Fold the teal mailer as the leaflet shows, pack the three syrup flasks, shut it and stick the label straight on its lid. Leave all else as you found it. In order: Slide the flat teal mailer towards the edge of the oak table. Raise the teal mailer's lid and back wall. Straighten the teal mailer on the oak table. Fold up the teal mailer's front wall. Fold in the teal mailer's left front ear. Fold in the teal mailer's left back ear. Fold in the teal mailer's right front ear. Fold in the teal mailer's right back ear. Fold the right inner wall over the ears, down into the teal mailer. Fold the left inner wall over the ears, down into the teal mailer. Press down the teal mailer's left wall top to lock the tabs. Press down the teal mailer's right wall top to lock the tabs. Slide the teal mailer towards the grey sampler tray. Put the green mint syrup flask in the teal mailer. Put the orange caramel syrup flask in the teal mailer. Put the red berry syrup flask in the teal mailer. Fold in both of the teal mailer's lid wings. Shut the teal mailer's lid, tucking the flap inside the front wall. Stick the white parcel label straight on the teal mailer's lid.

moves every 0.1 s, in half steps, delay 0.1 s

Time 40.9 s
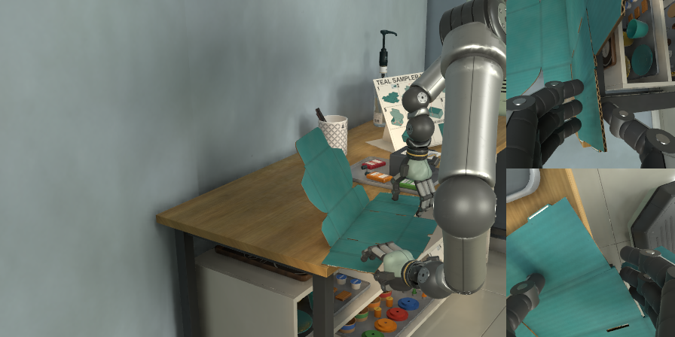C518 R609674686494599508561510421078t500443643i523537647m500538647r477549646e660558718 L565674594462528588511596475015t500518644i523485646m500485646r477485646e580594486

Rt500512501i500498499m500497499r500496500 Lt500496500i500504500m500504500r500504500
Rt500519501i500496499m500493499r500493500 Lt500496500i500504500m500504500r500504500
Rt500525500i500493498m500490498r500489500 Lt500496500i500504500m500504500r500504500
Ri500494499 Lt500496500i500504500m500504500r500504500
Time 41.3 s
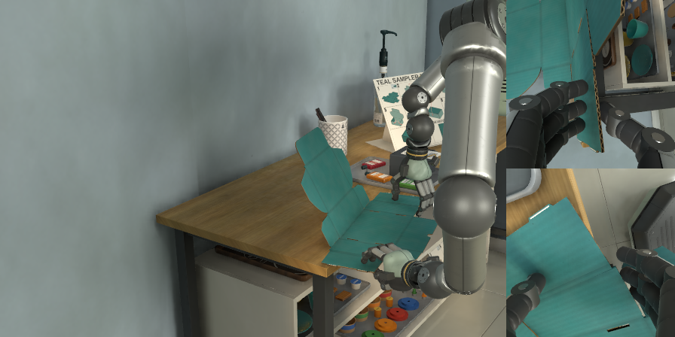C518 R608674686494599508561510422077t500444643i523533646m500538646r477549646e660558718 L565674594462528588511596475006t500514645i523489646m500489646r477489646e580594486

Rt500526500i500495499m500490499r500489500 Lt500496500i500504500m500504500r500504500
Rt500527500i500497500r500489500 Lt500496500i500504500m500504500r500504500
Lt500501500i500504500m500505500r500502500
Rm500489499 Lt500495498i500501499m500502499r500502499
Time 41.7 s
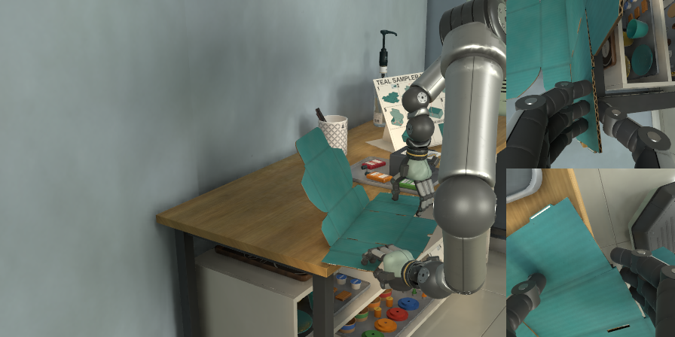C518 R608674686494599508561510422076t500444643i523528645m500538647r477549646e660558718 L565674594462528588511596475001t500513645i523493647m500493647r477492647e580594486

Lt500489495i500504498m500504498r500504498
Lt500483492i500505497m500505497r500507497
Lt500485493m500506497r500507497
Lt500485493i500507497m500508497r500508497
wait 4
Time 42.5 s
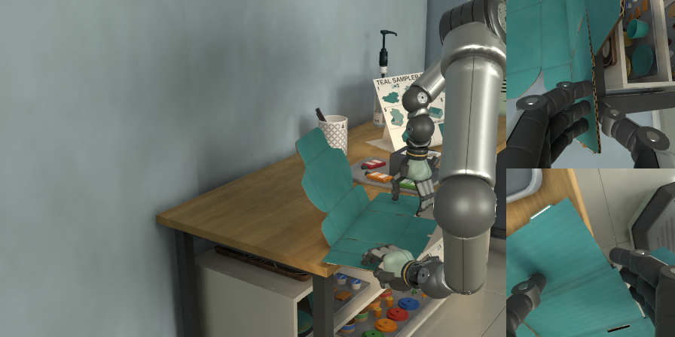C518 R608674686494599508561510422076t500444643i523528645m500538647r477548646e660558718 L565674594462527588511596475000t500510644i523494646m500493646r477493646e580594486

hold
R509516505490494493500
R508508523493484494500
R506500534496480495500
R506494543497482497500
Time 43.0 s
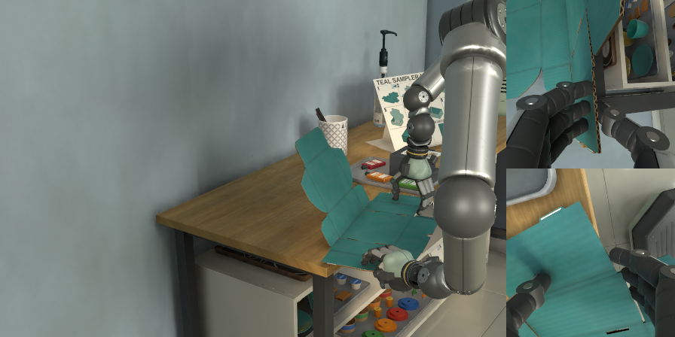C518 R609673690492599508569511429064t500456644i523528645m500538647r477547646e663556719 L565674594462527588511596475000t500510644i523494646m500493647r477493646e580594486

R504488544497482499500t500518499i500496500m500486498r500487500e517474508
R503480536501484502500t500512499i500493500m500490499r500487500 L501500497
R498464525t500496501i500505501m500504501r500494500 L497500497500502500500
R495446509501502502500t500491502i500508501m500507501r500499500 L488500497500504500500
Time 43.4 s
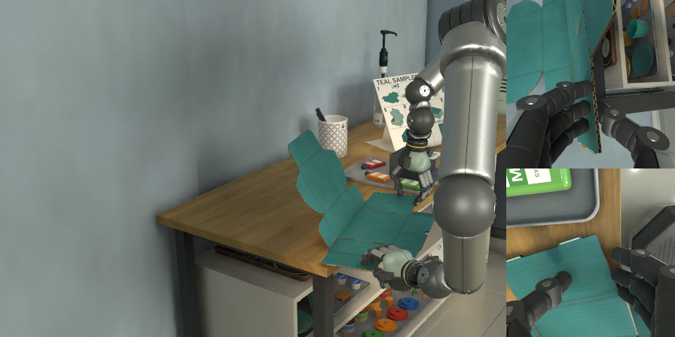C518 R609668697490599508576512436037t500472643i523526646m500526646r477534646e667550721 L565674594462527588511596475000t500510644i523493646m500493646r477493646e579594486

R490454487498518501500i500510501r500502500 L483500497500506500500
R490480487498520501500i500505500 L488500497
hold
Rt500499500
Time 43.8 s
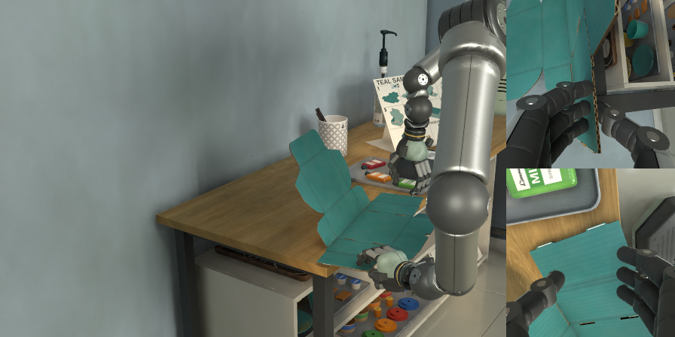C518 R607663696491599508570512429054t500463645i523535647m500535647r477535646e667548721 L562674594464527589510596475000t500510644i523494646m500493646r477493646e577593485

hold
R496496491498512501500 L497498499500502500500
R484490479496532500500 L489498496500504500500
R470488463492554497500 L475500493500508500500
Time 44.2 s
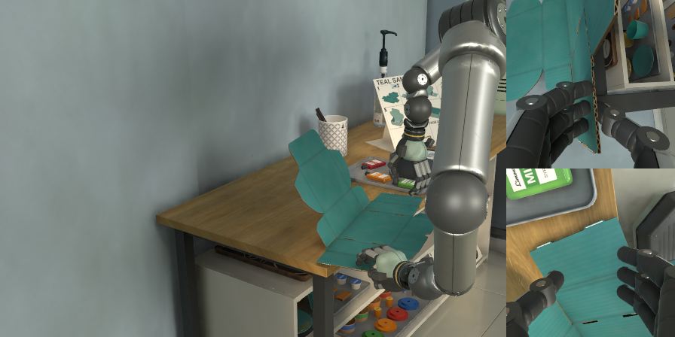C518 R606662694491599507561511422055t500463645i523536647m500535647r477535646e665549721 L561674594466527590509596474000t500510644i523494646m500493646r477493646e576592485

R460492448489576496500 L462500493499512498500
R451494439488588497500 L453500492499514498500
R448496436488592499500e436526478 L449500494500514500500
R443500435489590500500e434524474 L455500498500514500500
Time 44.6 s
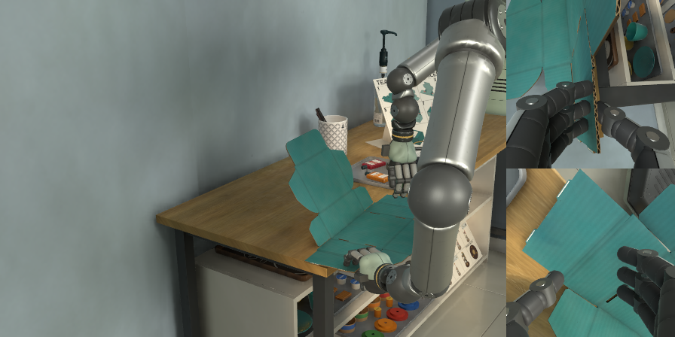C518 R595661682496600502504502400055t500463645i523536647m500535647r477535646e652554717 L552674592475527593507596474000t500510644i523494646m500493646r477493647e568588485

R437506436492584501500 L464500498498512501500
R431512437495578502500 L473498499498508501500
R424516433497576503500 L479498498500506500500
R442512449499556503500 L488500499500504500500
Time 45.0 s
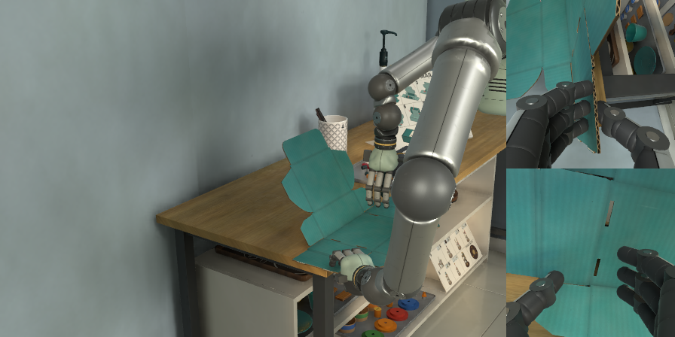C518 R580663667495600500446498416055t500463645i523536647m500535647r477535646e636562708 L545674592482527594505596473000t500510644i523494646m500493646r477493647e563586486

R473504475499526503500 L496498500500502500500i500505498m500508496
hold
hold
R505500502
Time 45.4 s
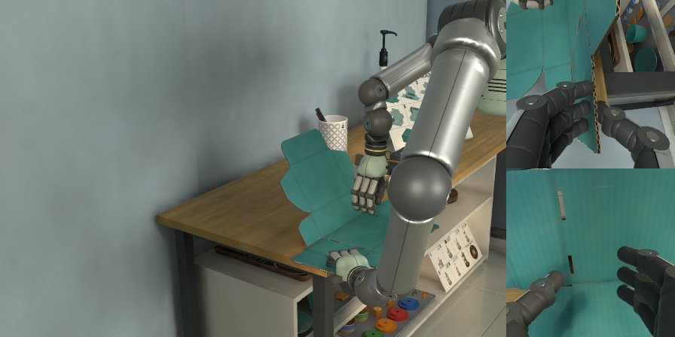C518 R576664664494600501436497423055t500463645i523536647m500535647r477535646e633564706 L544674592482527595505596473000t500510644i523494646m500493646r477493646e562586486

hold
L502500499
R503500503 L504500498
R503502503
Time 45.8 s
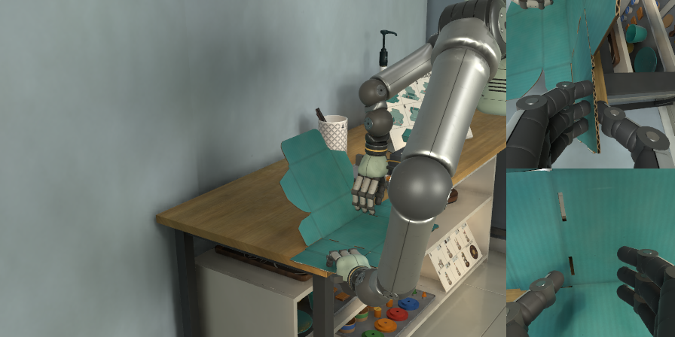C518 R576664664494600501437497423055t500463645i523536647m500535647r477535646e634564706 L544674592482527595505596473000t500510644i523494646m500493646r477493647e563586486

hold
hold
hold
R497520497502502499500 Lt500493497i500503499m500504498r500504498
R492542492 Lt500500499i500501500m500501500r500501500
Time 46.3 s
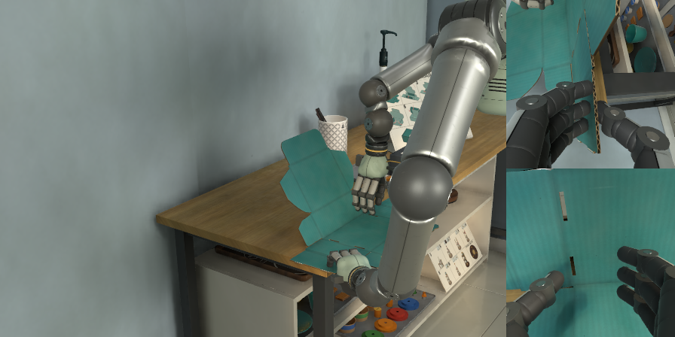C518 R576665664494600501436497423055t500463645i523536647m500535647r477535646e633565705 L545674592482527595505596473000t500510644i523494646m500493646r477493646e563586486

R494546492502500499500 Lt500501500i500499500m500499500r500499500
R497534499
R502520499 L502498499t500500499i500498500m500499500r500499500
R503520503 L502498495i500498500m500498500r500499500
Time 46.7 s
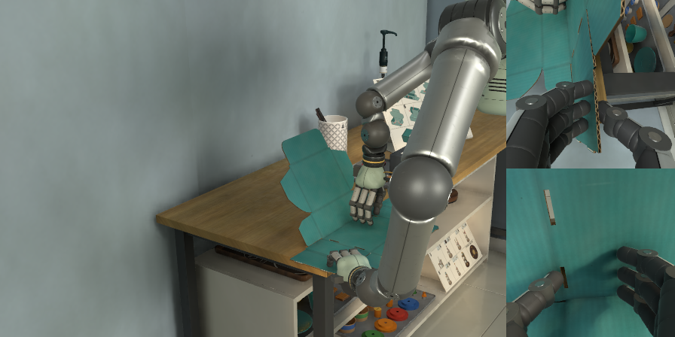C518 R575671663495600502436499423056t500461645i523535646m500535647r477535646e631569702 L545674592482527595505596473002t500512645i523493646m500492646r477491647e563586486

L503494481t500504500i500494500m500495500r500495500
Rt500502500i500502501 L505488463t500510500i500490500m500490500r500490499
L510486454t500513500i500488500m500488500r500488499
Ri500502502 L520486456498502501500t500513500i500487501m500487500r500487500
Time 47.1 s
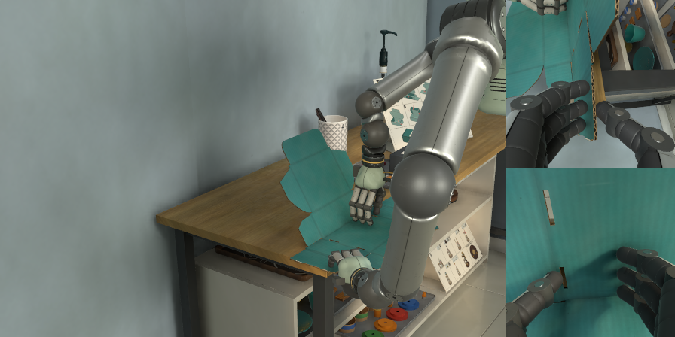C518 R574671663496600502436499423056t500461644i523534646m500535647r477535646e630569702 L545673586482528594505596473013t500517645i523486646m500486646r477485646e563582483

Rt500503501i500503502m500501500 L538492468493502499500t500512500i500487500m500487500r500488500
L558498483490502498500t500512500i500487500m500487500r500488500
L577502501486504498500t500512500i500488500m500488500r500488500
Rt500504501i500503502 L590506515482506499500t500508500
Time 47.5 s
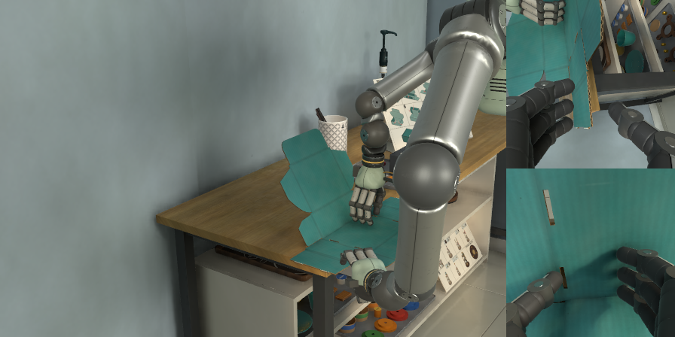C518 R575671663496600502436499423057t500462645i523535646m500536646r477535646e631569702 L558672580485535593506594466046t500533645i523469646m500469647r477469646e563577479

L591506534479508498500i500495500
Ri500504502 L586504552479508496500
L583502568477512497500
L576500578475514498500e499536527
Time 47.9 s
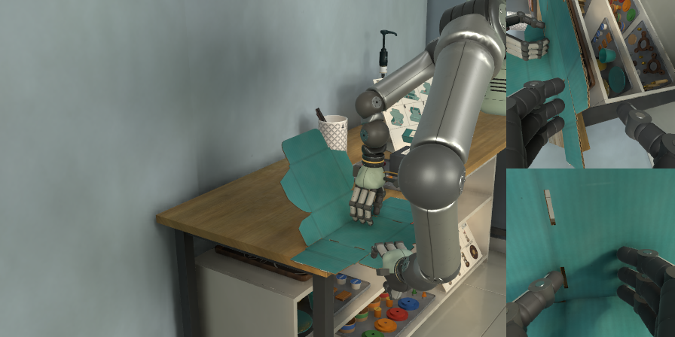C518 R575671663496600502436499423056t500462645i523535646m500536646r477535646e630569702 L575674588490547587505588453054t500537645i523465646m500465646r477465646e565581481

Ri500504502 L568500584475512498500e500544535
Rt500504501 L559500583478512499500
L539498579484508498500
L517496578488504499500
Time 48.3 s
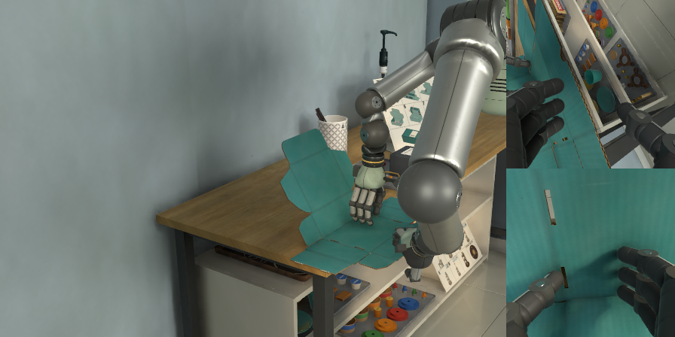C518 R575671663496600502436499423056t500462645i523535646m500536646r477535646e630569702 L589674606498562579501579438054t500537645i523465646m500465646r477464646e567592489

Ri500504502 L499494577
L488494573
L491496543500502500500
L496498515
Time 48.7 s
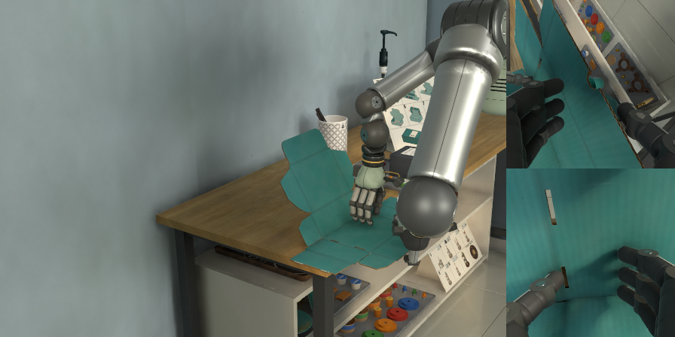C518 R575671663496600502436499423056t500463645i523536647m500536646r477535646e630568702 L589673622499564577500577436054t500537645i523465646m500465646r477464646e567599498

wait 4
Rt500503500
hold
hold
L502480499
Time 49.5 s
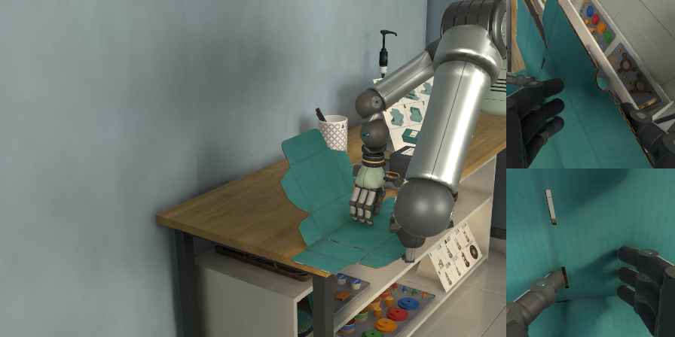C518 R575671663496600502436499423056t500463645i523536647m500536646r477535646e631568702 L588673622500564577500577436055t500537645i523465646m500465646r477464646e567599498

L504462498
L500454500500498496500
L495454502500496491500
L487454506502492484500t500498500
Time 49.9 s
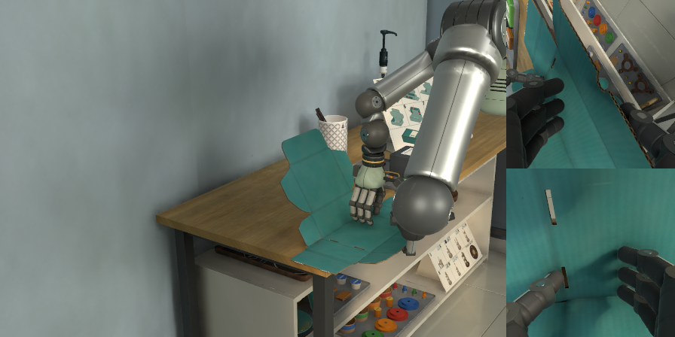C518 R575671663496600502436499423056t500463645i523536647m500536646r477535646e631569702 L588665622500564577502577436056t500539645i523465646m500465646r477464646e565596496

Ri500505502 L482458508503488477500
L475464513503488472500t500496500
L470470516500488471500
L465474520500488471500t500495500
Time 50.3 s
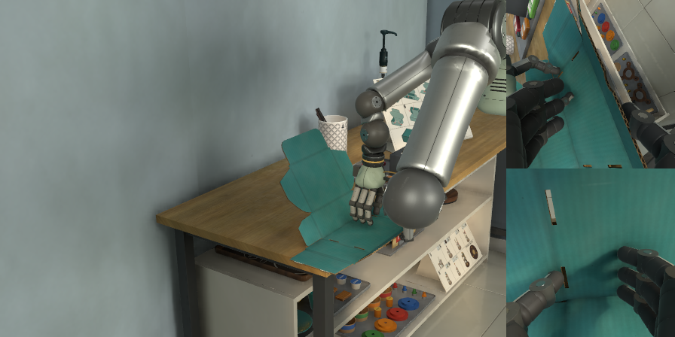C518 R575671663496600502436499423056t500463645i523536647m500536646r477535646e631569702 L584658624505562578521576439058t500541645i523465646m500465646r477464646e559592495

L460480522502488471500t500494500
L459488525500488470500t500493499
L457494526500488470500t500492499
L457502526500490471500t500492499
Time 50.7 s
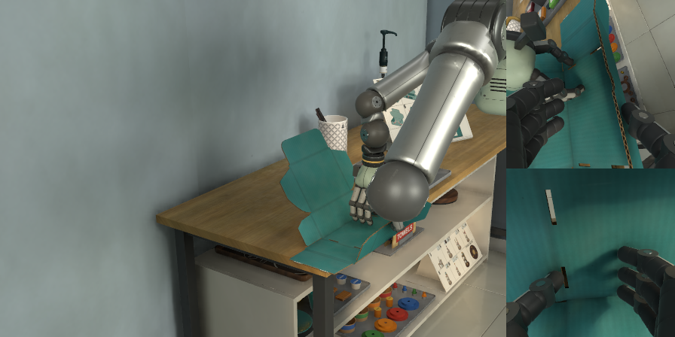C518 R575671663496600502436499423056t500463645i523536647m500536646r477535646e631569702 L576654629512560579544569442058t500540645i523465646m500465646r477464646e554591499

L459508527500490476500t500492499
Rt500503500 L462514528500494485500t500492499e483508527
L466518526
L472518521
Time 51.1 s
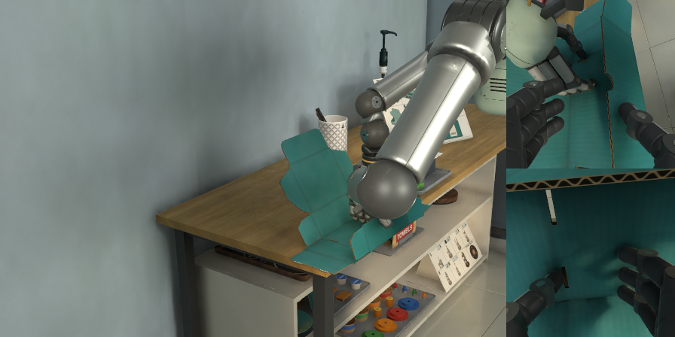C518 R575671663496600502436498423056t500463645i523536647m500536646r477535646e631569702 L569656634517557580557561444055t500538645i523465646m500465646r477464646e551592504

L477516517
L483516512t500494500
L487514510t500495500
hold
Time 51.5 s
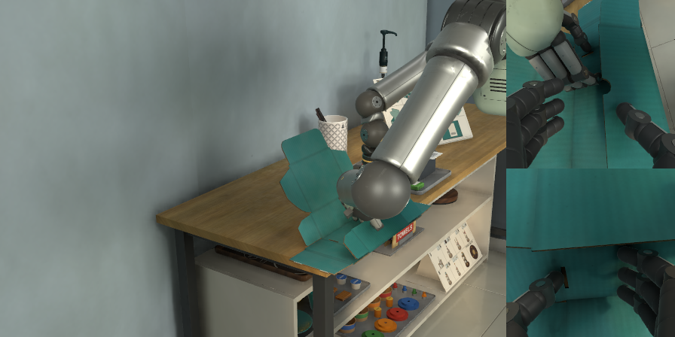C518 R575671663496600501436498423056t500463645i523536647m500536646r477535646e631569702 L566658636518557580557560444053t500536645i523465646m500465646r477464646e550593506

L488510507t500496500
hold
Ri500505501 Lt500497500
L490508507
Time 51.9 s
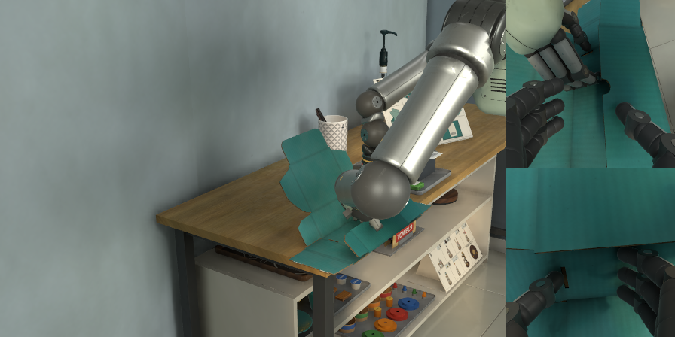C518 R575671664495600502436498423056t500463645i523536647m500536646r477535646e631569702 L565659636519557580557560444053t500536645i523465646m500465646r477464646e550594507

hold
Lt500498500
hold
Ri500505502
L493508505
L505496496
L519486483502498504500
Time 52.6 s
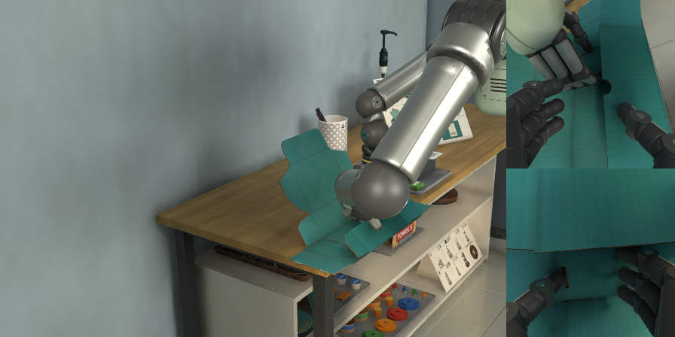C518 R575671664496600502436499423055t500463645i523536646m500536646r477535646e631569702 L565658636518558580557560444054t500537645i523465646m500465646r477464646e550593506

L532486473t500498500
Rt500502501 L538490468
L541498469t500501501
L539510470
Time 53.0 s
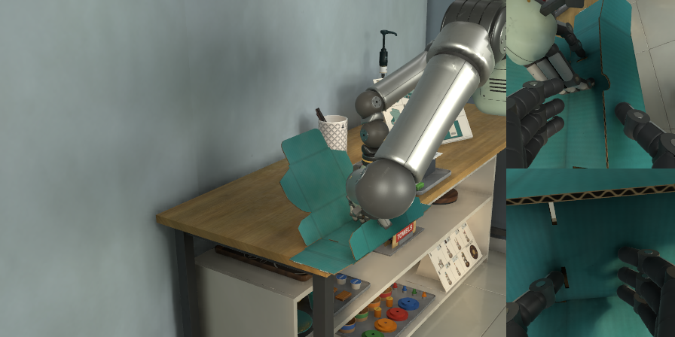C518 R575671664496600502436499423055t500463645i523536646m500536646r477535646e631569702 L572655630517557580557561445052t500535645i523465646m500465646r477464646e553591499

Ri500505502 L535520471t500502500
L533524475
L520518487
Ri500505502 Lt500501500
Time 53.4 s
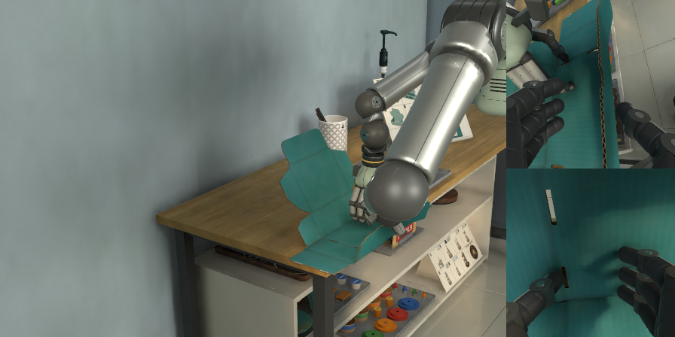C518 R575671663496600502436499423056t500463645i523536646m500536646r477535646e631569702 L579660624517557580557561445054t500536645i523465646m500465646r477464646e556591496

hold
L500500500
L498500496500504504500
L482498475497524523500
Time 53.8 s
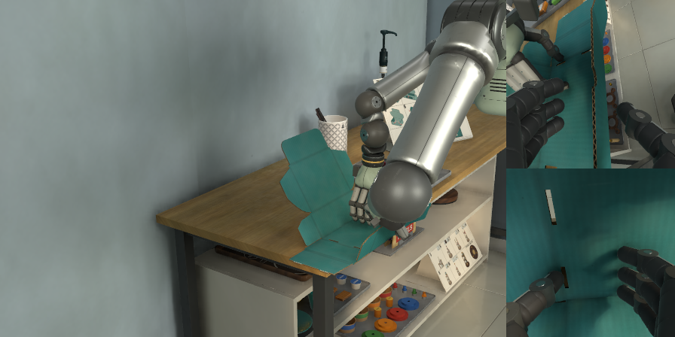C518 R575671663496600502436499423056t500463645i523536647m500536646r477535646e631569702 L579660624517557580555562444054t500537645i523465646m500465646r477464646e556591496

L466496454494544542500
L460496443495554548500
L461498441494556551500
L461496445494554551500
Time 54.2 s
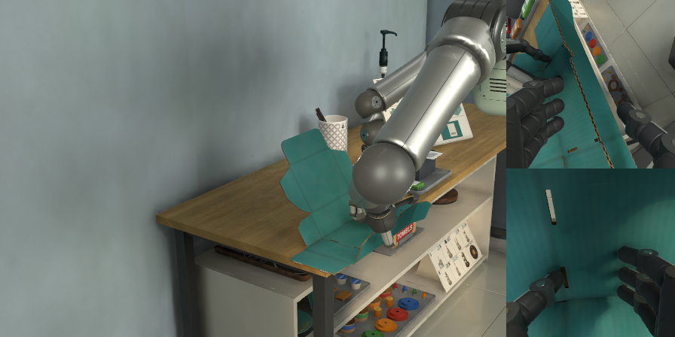C518 R575671663496600502436499423056t500462645i523535647m500536646r477535646e631569702 L570659611523569569501571429054t500537645i523465646m500465646r477464646e547579493

L459494452494548546500
L456492480497530528500
L457488510498512510500
Ri500506502 L460490533499504503500
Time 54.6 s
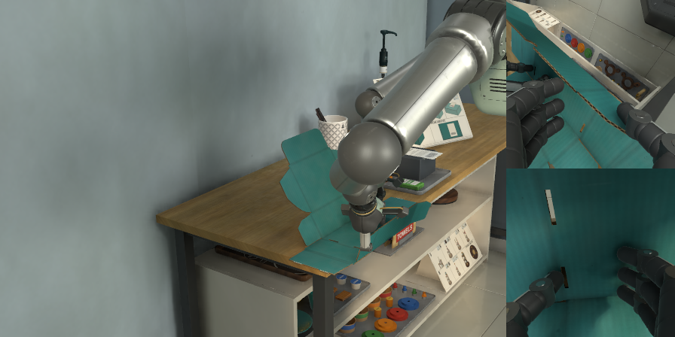C518 R575671663496600502436499423056t500462645i523535647m500536646r477535646e631569702 L562658607523574563475567430054t500537645i523465646m500465646r477464646e542572493

L467494545500504500500
L478498554504512498500e482526547
L491500559505520498500
L508504558507528497500
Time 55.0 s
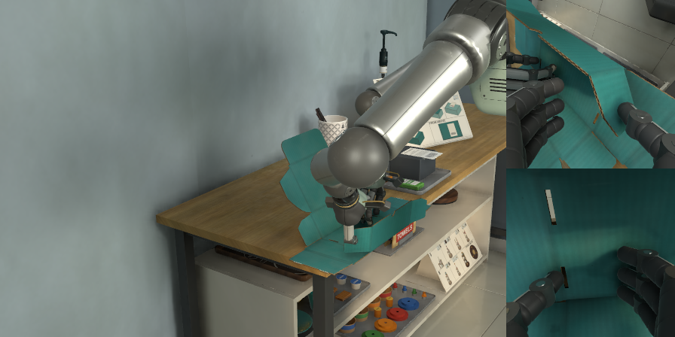C518 R575671663496600502436499423056t500462645i523535647m500536646r477535646e631568702 L557657618529573562469569434055t500538645i523465646m500465646r477464646e539578502

Rt500503500 L523508551508532494500
L536510541508534494500
L545510533508532494500
L548510520507526495500t500500499
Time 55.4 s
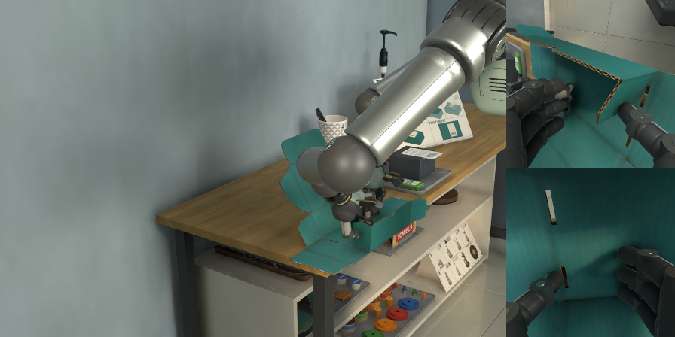C518 R575671663496600501436499423056t500463645i523536647m500536646r477535646e631568702 L565659627547567558458574448055t500538645i523465646m500465646r477464646e537585515

L547510508505520496500
L536506502503512497500
L519504498
L513504499
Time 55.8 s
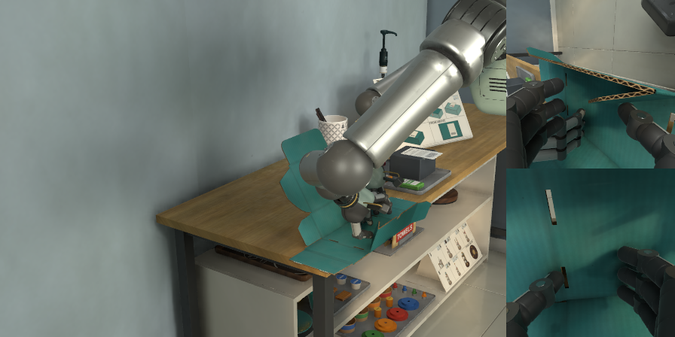C518 R575671664496600501436498423056t500463645i523536647m500536646r477535646e631568702 L572660628554565554454576454055t500538644i523465646m500465646r477464646e537587518

L508504499t500499500
L508502499
L504500498t500499501
L480492500498494501500
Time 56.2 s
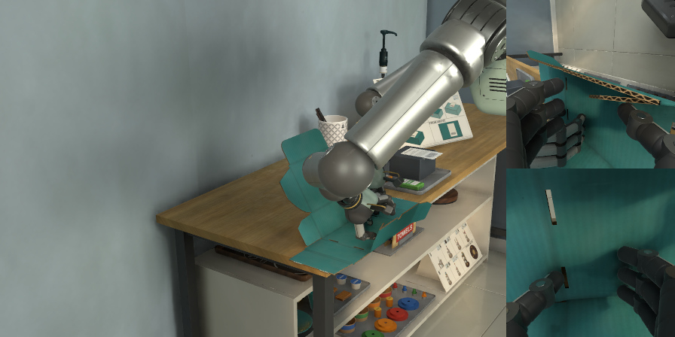C518 R575671664496600501436498423056t500463645i523536647m500536646r477535646e631569702 L573661627554565554454576454054t500537644i523465646m500465646r477464646e538588518

Ri500506501 L454484500497488503500
L446474496497482503500
L446466487499482507500
Rt500502501 L438466484506496515500t500501500
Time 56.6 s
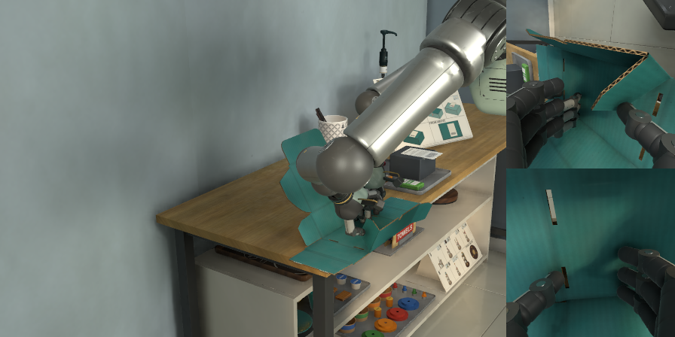C518 R575671664496600502436499423055t500463645i523536646m500536646r477535646e631569702 L562656626545567559457574448054t500537645i523465646m500465646r477464646e536583513

L423468484518514521500
L408474484527532527500
L400480485534546533500
L397490491535548535500
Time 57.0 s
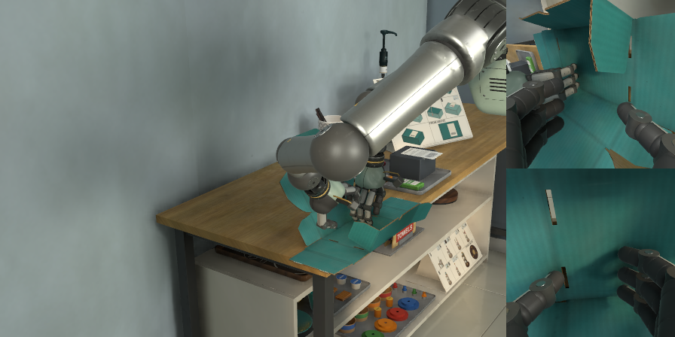C518 R575671664496600502436499423055t500463645i523536646m500536646r477535646e631569702 L543650622545564562434571474055t500537645i523465646m500465646r477464646e532575510

Ri500505502 L407506497531544530500
L422534512524534524500
L440556528517524519500
L479558542510514513500
